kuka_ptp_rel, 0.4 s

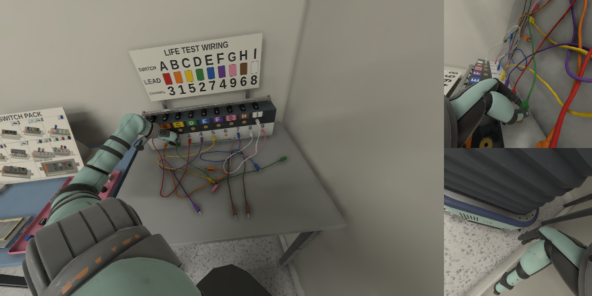R joints -16 13 -17 53 35 -22 -63, 57 -299 383, -21 -43 -88, 50 72 -47, 81, tips 13 -10 103, 18 89 104, 3 90 105. L joints -14 61 39 92 117 -84 -55, 367 600 896, 31 27 -91, -65 76 0, 1, tips 14 -30 104, 13 -49 105, 5 -38 53. Torso joints 218. Base. Head 41 37. Camera 137 58 1346, 51 52 -68, 65 -76 -10

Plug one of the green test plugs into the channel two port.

R: PTP_REL {A1 -0.03, A2 -0.06, A3 0.10, A4 0.08, A5 -0.15, A6 -0.10, A7 0.08}
L: PTP_REL {A1 1.67, A2 0.24, A3 -0.64, A4 -2.37, A5 -0.75, A6 0.42, A7 -1.19}
L: GRIP(0.4)
L: SET_thumb({thumb_x 2.1, thumb_y -11.5, thumb_z -10.1})
L: SET_index({index_x 2.6, index_y 11.2, index_z -10.6})
L: SET_middle({middle_x 0.0, middle_y 0.1, middle_z -1.2})
